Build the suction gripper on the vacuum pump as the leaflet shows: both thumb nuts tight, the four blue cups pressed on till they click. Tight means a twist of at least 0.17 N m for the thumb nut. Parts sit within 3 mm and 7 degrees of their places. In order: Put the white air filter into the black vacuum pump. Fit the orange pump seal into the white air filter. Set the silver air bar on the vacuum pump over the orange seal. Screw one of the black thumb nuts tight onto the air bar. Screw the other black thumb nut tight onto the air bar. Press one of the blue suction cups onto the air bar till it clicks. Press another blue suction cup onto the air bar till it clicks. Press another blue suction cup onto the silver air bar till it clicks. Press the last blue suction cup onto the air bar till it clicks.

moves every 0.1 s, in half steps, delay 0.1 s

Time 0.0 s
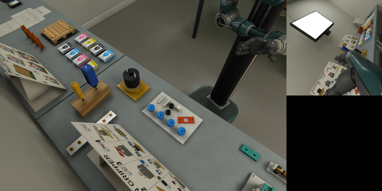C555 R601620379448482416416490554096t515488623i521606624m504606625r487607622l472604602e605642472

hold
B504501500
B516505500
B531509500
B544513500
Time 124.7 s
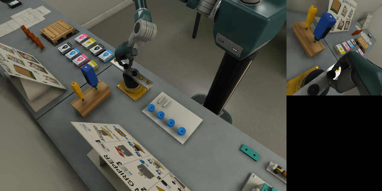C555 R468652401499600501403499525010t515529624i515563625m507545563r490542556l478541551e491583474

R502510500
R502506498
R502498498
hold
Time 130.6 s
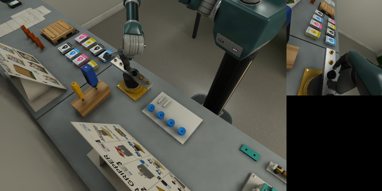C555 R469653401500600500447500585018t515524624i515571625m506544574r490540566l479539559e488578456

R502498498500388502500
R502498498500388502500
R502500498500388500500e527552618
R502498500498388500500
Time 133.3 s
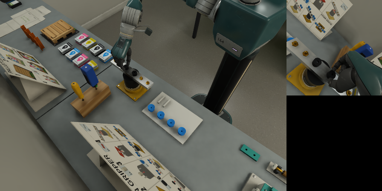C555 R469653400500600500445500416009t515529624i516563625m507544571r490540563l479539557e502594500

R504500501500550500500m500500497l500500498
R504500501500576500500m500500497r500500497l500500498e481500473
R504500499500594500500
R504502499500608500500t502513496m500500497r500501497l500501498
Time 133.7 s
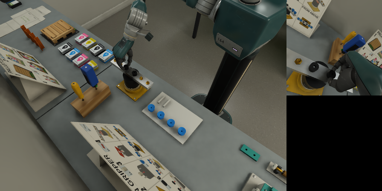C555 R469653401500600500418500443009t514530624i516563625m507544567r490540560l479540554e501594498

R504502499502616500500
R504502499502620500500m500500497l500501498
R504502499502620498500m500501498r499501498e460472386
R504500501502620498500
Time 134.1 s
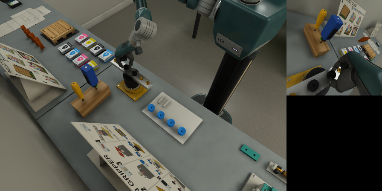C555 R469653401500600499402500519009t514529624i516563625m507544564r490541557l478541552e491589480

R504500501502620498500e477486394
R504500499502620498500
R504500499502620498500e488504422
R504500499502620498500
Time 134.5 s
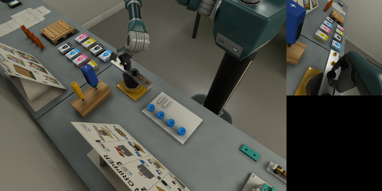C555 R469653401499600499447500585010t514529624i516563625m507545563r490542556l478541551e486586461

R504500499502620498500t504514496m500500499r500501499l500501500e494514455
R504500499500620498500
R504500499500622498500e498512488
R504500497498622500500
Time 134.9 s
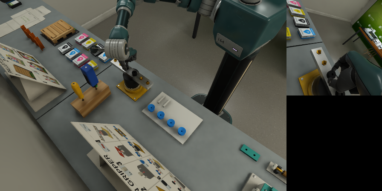C555 R469653401499600501526500597010t515529624i516563625m507545563r490543556l478542551e485589451

R502498496498620500500
R502498498498620498500
R502498498498620498500
R502498498498620500500
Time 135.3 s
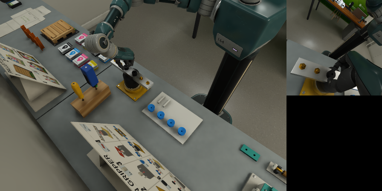C555 R469653400499600501589500546009t516529624i516563625m507545563r490543556l478542551e484592454

R502498498498620500500e514506582
R502498500498622500500
R502498500498622500500
R502496500498620500500
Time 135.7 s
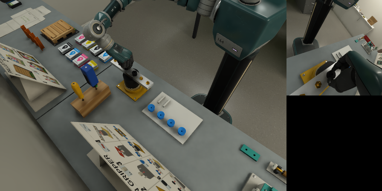C555 R469653400499600501594501465010t516529624i516563625m507545563r490543556l478542551e487593469

R500496500498620500500
R502496500498618500500e546500595
R502498500498612500500
R502496498496584501500
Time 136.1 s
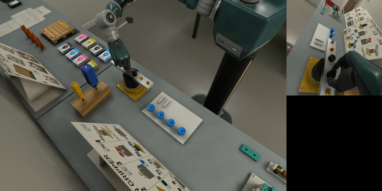C555 R469653400500600502539502408009t516529624i516563625m507545563r490543556l478542551e495594489

R502496498496542501500
hold
hold
R504496499t501509498i501490497r500501500
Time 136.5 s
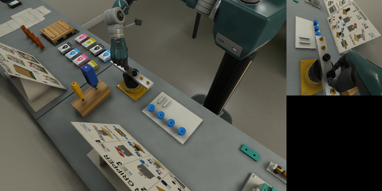C555 R469653400500600500513500401009t516529624i516563625m507545563r490543556l478542551e499595496

R504496499500498500500t500505499i500495499
R504496499500488500500t500502500i500498500r500500499
R504498499500470500500t501500500i500501500r500499500
R504500501500436502500t500499500
R502500500502406502500i500502500
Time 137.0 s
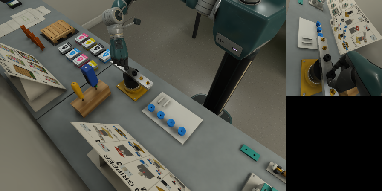C555 R469653400500600500522500402012t516527625i515564626m507545562r490543556l478542551e498595494

R502500498500390500500t500498500i501502500
R504500497500388500500t500497500i501504500e458492404
R506500499500388500500
R506498501502386502500i500503500m500499503r500499502l500499501
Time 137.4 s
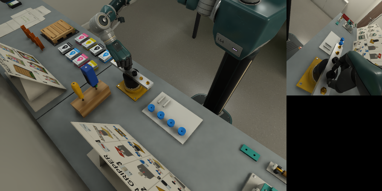C555 R469653400500600500579500439015t516526625i516567626m507545562r490542556l478542551e490594480

R504500501502386500500t499499500i499501500m500499507r500497503l501498505
R502500500502386500500m500498507r500499506l500499503
R502500500502386502500m500500506l501498504e490490422
R504500502502386502500m499500505r500500503l501498503e498468433
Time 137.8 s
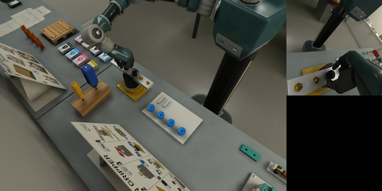C555 R469653400500600499599500513017t516524625i516569626m507543569r490540559l478540555e485594461

R504498502502388502500m500500502r500500502l501499503e506448440
R502498502502388502500m500500502r500500502e508452455
R502498502502386502500m500501502r500500502l500500502
R502500502502386502500r500500502e510464487
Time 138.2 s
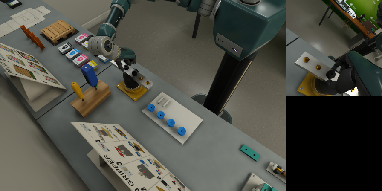C555 R469653400500600500562500579017t515524625i515569626m507543572r490540563l479539558e485586450

R502500502500388502500r500500502e512458500
R502498500500388502500
R502498500500388500500
R502500500500388500500
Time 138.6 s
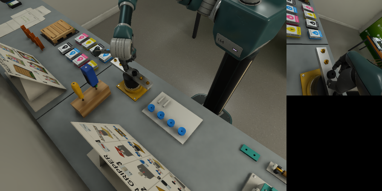C555 R469653401500600500488500599018t515524625i515569626m506544574r490540566l479538559e487579450

R502500500500388502500
R502498500500388502500
R502498500500388502500
R502498498500386500500e518536609
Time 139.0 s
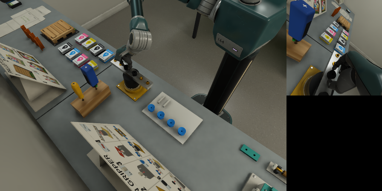C555 R469653401500600500421500562018t515524625i515569626m506544574r490540566l479539559e489578463

R502498498500386500500
R502500500498388500500
R502498500498390500500e542564614
R502498500498394502500
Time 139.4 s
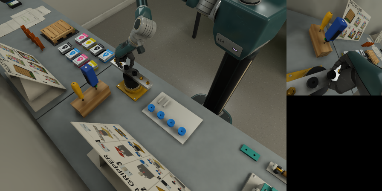C555 R469653400500600501401501488018t515524625i515569626m506544574r490540566l479539559e494585484

R500498500498402502500
R500498498498408500500
R499498496498428500500
R498498498496460499500
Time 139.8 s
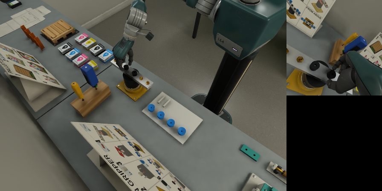C555 R469653401499600501432501427018t515524625i515569626m506544574r490540566l479539559e501594499

hold
hold
hold
R504500501t500503500i500497500
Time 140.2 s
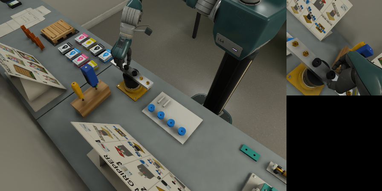C555 R468653400499600500446500416018t515524625i515569626m506544574r490540566l479539559e502595500

R506500501502504500500t500506500i500494500
R506502501502524500500i500494500
R504500501500548500500t500505500i500494500
R504500501500574500500t500501499i500497499
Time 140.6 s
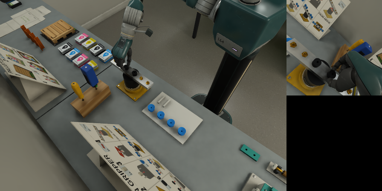C555 R469653401500600500437500422011t515528625i515565626m506544574r490540566l479539559e502595500

R504500501500592500500t501506498i501492498m500500499r500500499l500501500e470496454
R502502498502606500500t501511497i501487496m500500497r500500497l501501498
R502500500500614498500t501514496i502484495
R504500501500620500500m500500497r500500497l501500497
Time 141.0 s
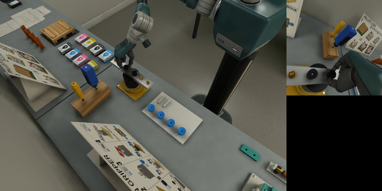C555 R469653401500600500403500475009t515530624i515564626m506544573r490540564l479539558e497594492

R504500501502622500500t502514496m500500497r500500497e458468384
R506500501502620500500m500500497l500500498
R506500499502620498500m500500497r500500497l500500498e480464391
R506500499502620498500e491454398
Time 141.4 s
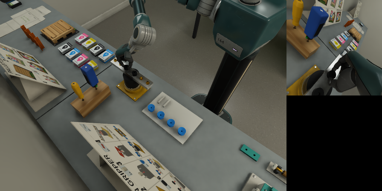C555 R469653401499600499416500554009t515530624i515563625m507544569r490540561l479539555e488588470

R504498499502620498500m500500497r500501497l500501498e500454409
R504498499502620498500e503468430
R504498501500620500500t500514496m500500497r500501498l500501498
R504498499500620500500e496512469
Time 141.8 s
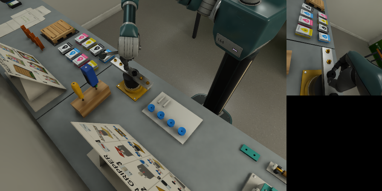C555 R469653401500600500484500599009t516530624i515563625m507544566r490541558l479540553e487580453

R504498499500620500500m500500497r499501498l500501498
R504498499500618498500
R504498499500618500500
R504498499498618500500e497514536
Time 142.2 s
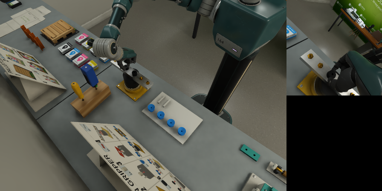C555 R469653401500600501562500579009t515530624i515563625m507544563r490542556l478541551e486584449

R504498499498620500500
R504496499500620500500
R504496499500618500500
R504496499500618500500
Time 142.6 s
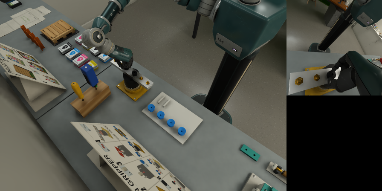C555 R469654401499600501600500507009t515529624i515563625m507544563r490542556l478541551e486586459

R502496500498618500500
R502496500498620500500
R502496500498620500500e539520608
R502496500500616500500
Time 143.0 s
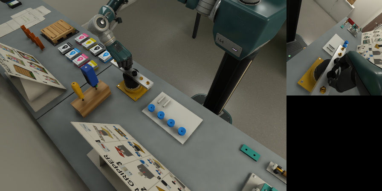C555 R469654400500600501573501432009t514529624i515563625m507544563r490542556l478541551e491588478

R502496500500612502500
R502496498498586502500
R502494498498546502500
R502496498
